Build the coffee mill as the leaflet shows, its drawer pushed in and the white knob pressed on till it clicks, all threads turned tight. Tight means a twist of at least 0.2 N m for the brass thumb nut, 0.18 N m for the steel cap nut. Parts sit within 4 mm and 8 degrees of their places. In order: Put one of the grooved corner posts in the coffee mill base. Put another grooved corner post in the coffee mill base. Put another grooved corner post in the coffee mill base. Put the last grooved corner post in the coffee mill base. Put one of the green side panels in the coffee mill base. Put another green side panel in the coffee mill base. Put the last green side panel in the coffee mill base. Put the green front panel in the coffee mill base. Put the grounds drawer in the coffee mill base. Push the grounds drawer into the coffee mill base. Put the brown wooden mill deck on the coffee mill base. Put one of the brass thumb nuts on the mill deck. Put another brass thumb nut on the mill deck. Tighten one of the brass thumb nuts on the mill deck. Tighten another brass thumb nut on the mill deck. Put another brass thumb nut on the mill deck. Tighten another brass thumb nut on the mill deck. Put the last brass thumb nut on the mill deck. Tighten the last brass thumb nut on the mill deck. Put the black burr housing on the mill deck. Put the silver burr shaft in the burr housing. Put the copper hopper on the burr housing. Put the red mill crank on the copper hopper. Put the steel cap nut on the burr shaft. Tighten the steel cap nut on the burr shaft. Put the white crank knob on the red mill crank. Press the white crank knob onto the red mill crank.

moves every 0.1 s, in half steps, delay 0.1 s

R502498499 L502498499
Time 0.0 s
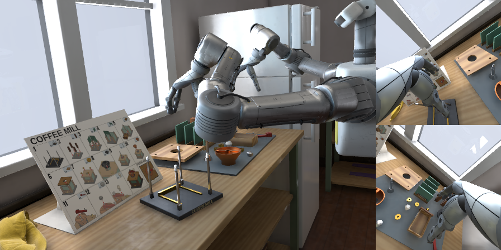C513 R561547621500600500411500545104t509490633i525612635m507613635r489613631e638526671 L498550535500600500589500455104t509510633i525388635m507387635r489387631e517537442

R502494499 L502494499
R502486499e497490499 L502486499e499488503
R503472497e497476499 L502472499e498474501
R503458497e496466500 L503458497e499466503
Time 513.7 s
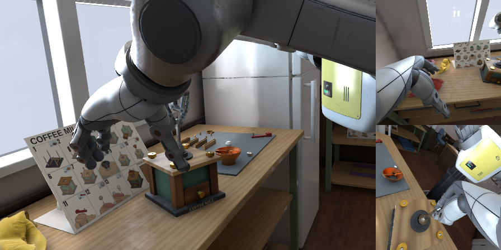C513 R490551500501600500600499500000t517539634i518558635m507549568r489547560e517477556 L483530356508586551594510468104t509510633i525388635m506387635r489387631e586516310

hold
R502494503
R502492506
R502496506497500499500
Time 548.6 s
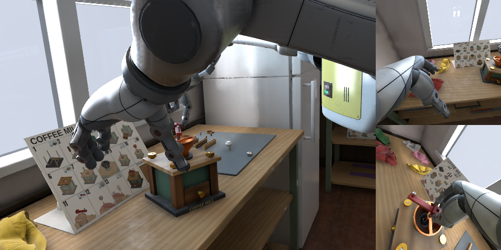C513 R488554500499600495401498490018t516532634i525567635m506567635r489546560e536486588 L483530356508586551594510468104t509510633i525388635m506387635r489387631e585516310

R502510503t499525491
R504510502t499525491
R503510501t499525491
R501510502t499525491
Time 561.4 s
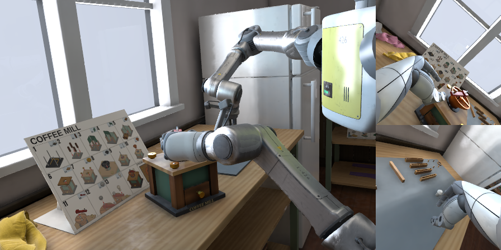C513 R537592578498600500514500599019t514526634i516575635m507547580r489543572e572495612 L492556459494527596600501506020t514475634i516425636m507453581r489457572e580588362

R597536527501548497500 L502514554
R581528520499540498500 L501506526
R559520513499528498500
R532510505501516497500
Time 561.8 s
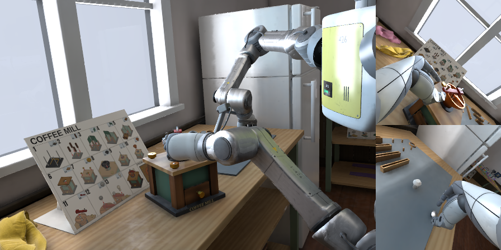C513 R556599584499600500545501589020t514526634i516576635m507547580r489543572e579496614 L492559469493525597600501507020t514475634i516425636m507453581r489457572e581594377

R512502499
R502498499500500500500 L501498497502500499500
hold
R502498499500502500500 L503498501t500499501i500501500
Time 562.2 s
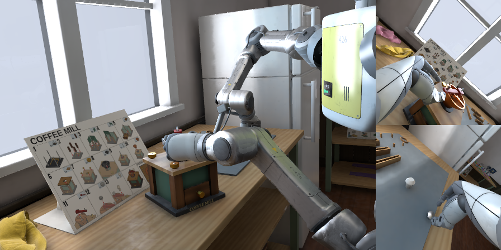C513 R558600585500600500549500587020t514526634i516576635m507547580r489543572e581496615 L491559469494524597600500507020t514475634i516425636m507453581r489457572e581594377

R503500498500510500500 L502502511
R502504496500520500500 L500506522t500499500
R504508495500532500500 L498508537
R504512495500540500500 L498510547
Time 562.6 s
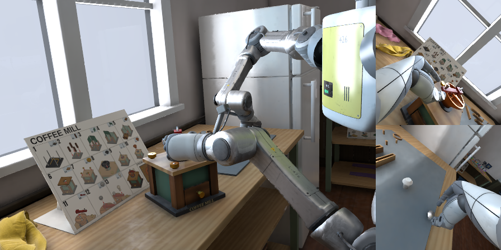C513 R558601584500600500558500581020t514526634i516576635m507547580r489543572e580497615 L491560472494524597600500507018t515474634i516426636m507453581r489457572e581594379

R504520495500540500500 L497510543
R502528496500534500500 L498506530e491504523
R502532496500520500500 L500504514e490500507
R503528498 Le496498501
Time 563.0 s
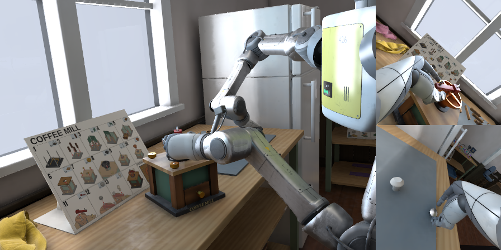C513 R559606584500600500578500563020t514526634i516576635m507547580r489543572e578501614 L490562481494524597600500506018t515474634i516426636m507453581r489457572e580596387

R503514498
hold
hold
hold
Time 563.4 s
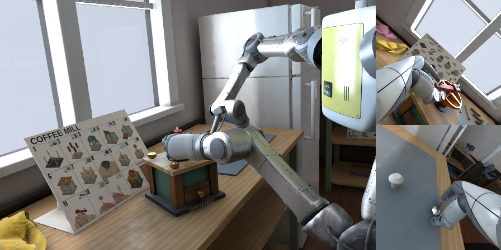C513 R559609584500600500578500562020t514525634i516576635m507547580r489543572e577503614 L490562481494524597600500507018t515474634i516426636m507453581r489457572e580596387

hold
hold
L502498496
hold
L502498496
hold
Rt500499499
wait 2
R501496497t500500501
hold
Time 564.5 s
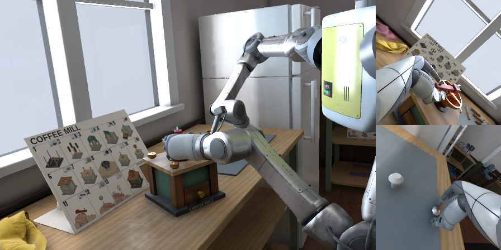C513 R559609584500600500578500562021t514524633i516576635m507547580r489543572e577503614 L490562481494524597600500507018t515474634i516426636m507453581r489457572e580596387

R502496499
Rt500501500
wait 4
R501498494
hold
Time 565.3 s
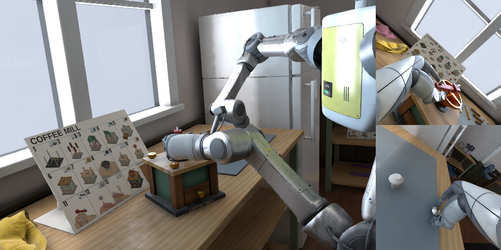C513 R559609584500600500578500562020t514525634i516576635m507547580r489543572e577503614 L490562481494524597600500507018t515474634i516426636m507453581r489457572e580596387

hold
hold
Rt501504500i500497500 Lt501497500i500504500
Rt501506500i500496500 Lt501495500i500506500
Ri500496500
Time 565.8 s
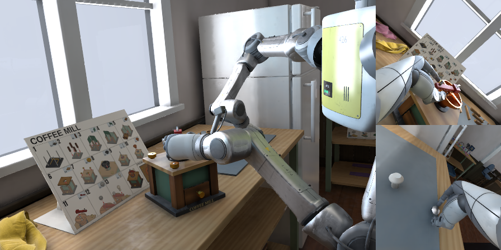C513 R559609583500600500578500562019t515526634i516575635m507547580r489543572e577503614 L490562481494524597600500507017t515473634i517427636m507453581r489457572e580596387

Rt501505500i500496500 Lt500499500i500503499r500500499
Rt501504500i500496500 Lt501494499i501507498m500500498r500500498
Rt501505500i500496500 Lt500498500i499500500m500500499r500500499
Rt500501500i499500500 Lt500497499i500503499
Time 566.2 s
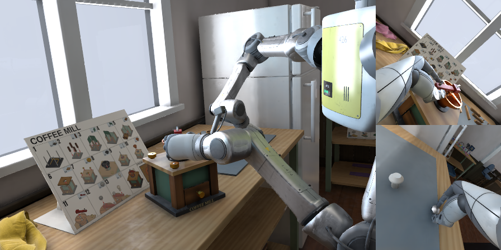C513 R559609583500600500578500562010t516532634i517571635m507547580r489543572e577503614 L490562481494524597600500507009t515468634i517433635m507453580r489457571e580596387

Rt500505498i500495498m500500499r500500499 Lt500501501i500497501m500500501r500500501
Rt501511497i501489497m500500496r500500497 Li500498501
Rt501514496i502486496r500500497
R499484496501498502500t501514496m500500497r500500497
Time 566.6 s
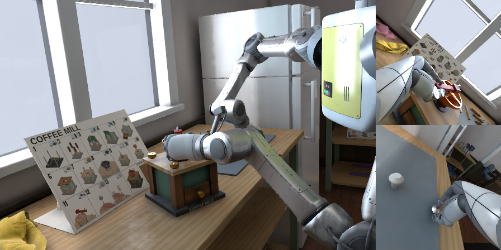C513 R559609583500600500578500562008t516534634i516570635m507547579r489543571e577503614 L490562481494524597600500507008t516467634i517432635m507453580r489457571e580596387

R496460493501496502500t501514496m500500497r500500497
R478442486500484500500t501512496i502489497m500500497r500500497
R453434473500466500500t500506498i501495499m500500497r500500497
R435438464500452500500t499502500i500498500m500500497r500501497 L501498497
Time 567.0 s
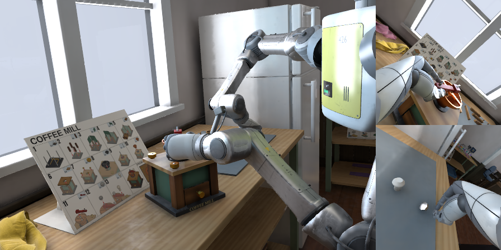C513 R557602582500600500575500567000t518545631i518559632m507547574r489543566e578500614 L490562481494524597600500507009t516467635i517432636m507453580r489457571e580596387

R427448460500446500500t498491503i498508503m500500507r500500506e449494481
R452470472500462500500t499494503i499505503e461496485
R485488488t499498502i499502502e488500496
Ri500496501
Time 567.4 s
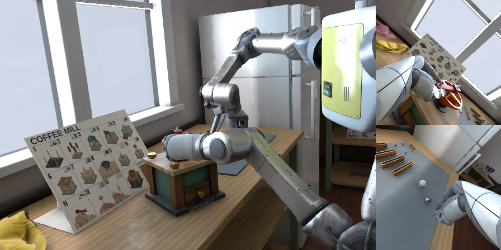C513 R543592575500600500549500587001t517539634i517564635m507547579r489543570e570497611 L490562480494524597600500507009t516467635i517432636m507453580r489457571e580596387

Rt501504500i501495500
Rt501504500i501494500
Rt501504500i501494499
Rt500503500
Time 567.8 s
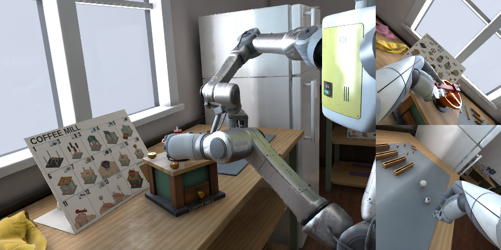C513 R544592575500600500548501588000t517542634i518559636m507547580r489543571e570498612 L490562481494524597600500507009t516467635i517432636m507453580r489457571e580596387

Rt500503499i500495498
Rt500505498i501493498m500500497r500500497
Rt500504499i501495499
R504500502502502503500t500502499i501497499
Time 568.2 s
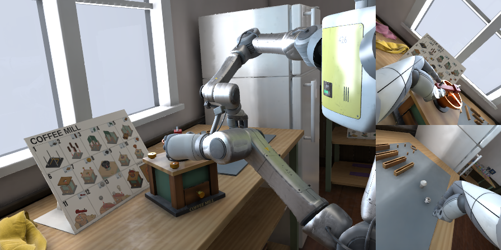C513 R544592575500600500548501588000t517544634i518556635m507547580r489543571e570498611 L490562481494524597600500507009t516467635i517432636m507453580r489457571e580596387

R506502508509508511500t499494500i500506500m500499500r500500501
R507506517517514518500t497484500i498517500m500500502r500500502
R509512525522520526500t497481500i498521500m500500503r500500503
R511516531527526533500m500500502
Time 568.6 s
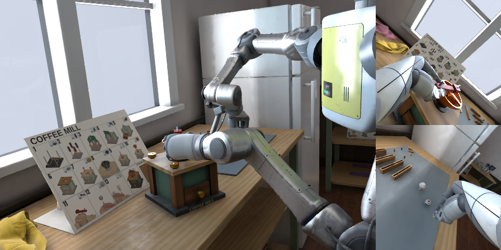C513 R544593578493600506553499585001t516537634i518562636m507547578r489543570e571499612 L490562481494524597600500507009t516467635i517432636m507453580r489457571e580596387

R511516531529528533500r500500501
R509518532529526533500
R509522532529526533500
R509528528526522528500
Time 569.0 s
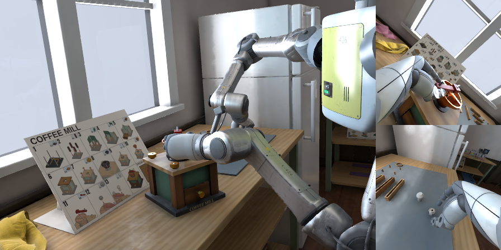C513 R545596586473592529569498572022t514524634i516578635m507547580r489543572e570504612 L490562481494524597600500507009t516467635i517432636m507453580r489457571e580596387

R506532516517514518500
R504524507508506509500
R503512501
hold
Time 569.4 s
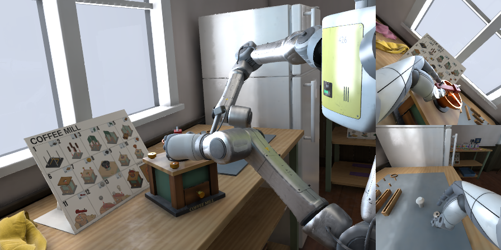C513 R545602591464582544577500564023t514523634i516578635m507547580r489543572e568512610 L490562481494524597600500507009t516467635i517432636m507453580r489457571e580596387

hold
hold
R503510498500502500500
R503522498
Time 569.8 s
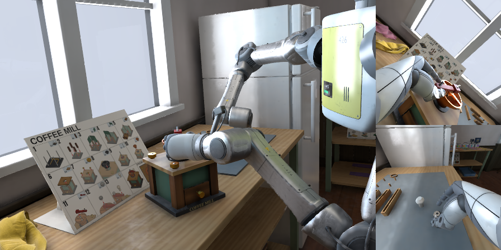C513 R545603591464582544577500564023t514523634i516578635m507547580r489543572e568512610 L490562480494524597600500507009t516467635i517432636m507453580r489457571e580596387

R503528498
R505526497
R503516498
hold
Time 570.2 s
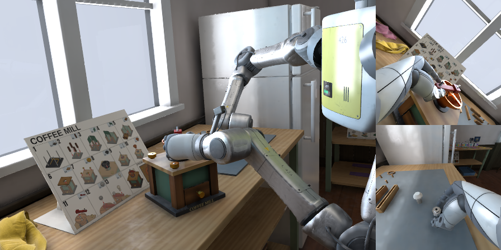C513 R546609591464582545578500563023t514523634i516578635m507547580r489543572e567516609 L490562481494524597600500507009t516467635i517432636m507453580r489457571e580596387

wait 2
R504498499t500502500i500498500
R504496499t501505500i500495500
Ri500495500
Rt501505500i500495500
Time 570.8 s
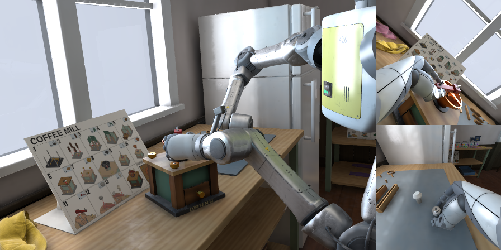C513 R546609591464582544578500563020t514525634i517576636m507547580r489543572e567517609 L490562481494524597600500507009t516467635i517432636m507453580r489457571e580596387

Rt501504500i500495500
R502498499i500495500
Rt501504500i500494500
Ri500494500
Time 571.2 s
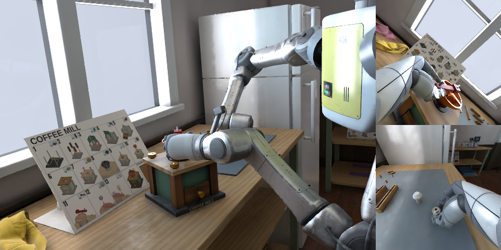C513 R546609591464582544578500563011t515531634i517570636m507547580r489543572e567517609 L490562481494524597600500507009t516467635i517432636m507453580r489457571e580596387

Rt500503499i500496498
Rt501510497i502489496m500500497r500501497
Rt501518494i503482493r500500497
Rt502520494i503482494m500500496r500500497
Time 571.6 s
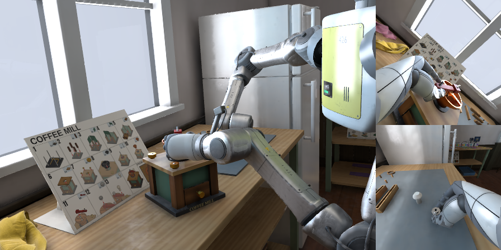C513 R546609591464582544578500563010t515531634i517567635m507547580r489543571e567517609 L490562481494524597600500507009t516467635i517432636m507453580r489457571e580596387

R502496499t502520494i503482494m500500497r500500497
R502490499t501519494m500500497r500500497
R501482497499498498500t501519494m500500497r500500497
R496480493487494487500t502519494i503481493m500500497r500501497
